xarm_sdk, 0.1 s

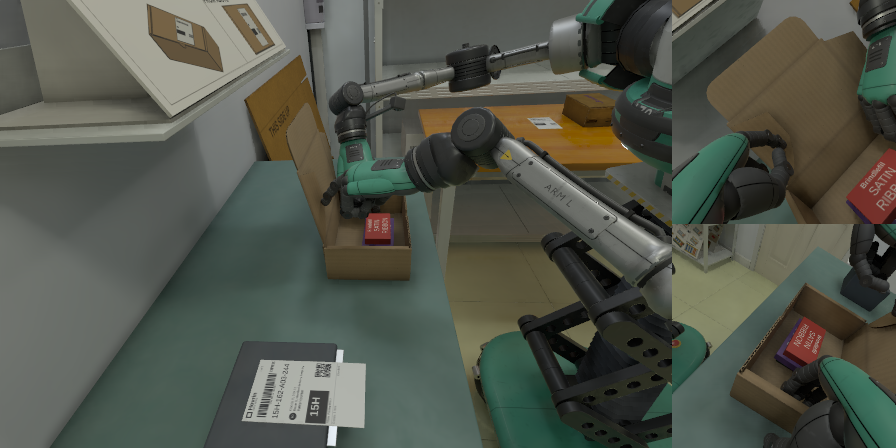R 534 -103 823, -18 -11 -98, -2 99 -11, 33, tips 15 24 125, 21 70 126, 4 73 126, -13 75 122, -27 73 109. L 558 97 904, 31 -11 -94, -89 30 -33, 0, tips 33 -78 95, 30 -110 121, 5 -40 64, -10 -38 59, -22 -37 54. Base. Camera 534 565 1201, 10 -84 -54, -99 -8 -7
right.set_servo_cartesian([533.8, -103.3, 822.8, -173.9, -10.6, 179.9])
right.set_gripper_position(291)
right.move_thumb(15.4, 23.6, 124.7)
right.move_index(21.1, 69.6, 125.8)
right.move_middle(3.7, 73.4, 125.9)
right.move_ring(-12.8, 74.7, 122.5)
right.move_little(-27.3, 72.9, 108.9)
left.set_servo_cartesian([558.4, 96.6, 904.2, -160.7, -0.3, -108.9])
left.set_gripper_position(0)
left.move_thumb(32.6, -78.3, 94.7)
left.move_index(30.4, -109.9, 121.2)
left.move_middle(5.1, -40.1, 64.3)
left.move_ring(-10.3, -37.9, 59.0)
left.move_little(-22.2, -37.1, 54.3)
base.move(0.0, 0.0, 0.0)

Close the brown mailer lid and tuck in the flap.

right.set_servo_cartesian([530.2, -105.8, 805.4, -172.2, -12.5, 179.9])
right.set_gripper_position(361)
right.move_thumb(15.5, 23.6, 124.7)
right.move_index(21.1, 69.5, 125.8)
right.move_middle(3.2, 88.8, 129.9)
right.move_ring(-13.8, 81.7, 124.5)
left.set_servo_cartesian([569.9, 97.6, 898.9, -160.8, -0.3, -108.7])
left.move_thumb(32.5, -79.0, 94.7)
left.move_index(28.4, -111.8, 120.3)
left.move_middle(5.0, -40.0, 64.4)
left.move_ring(-10.4, -37.3, 59.2)
left.move_little(-21.9, -37.5, 54.7)
